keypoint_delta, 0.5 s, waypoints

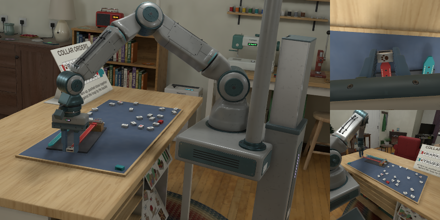R -282 545 1337, 0 100 1, -99 0 12, 27. Camera 601, 2 28 96, 100 -6 0

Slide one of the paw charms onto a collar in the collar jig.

R502499513490501500509501498
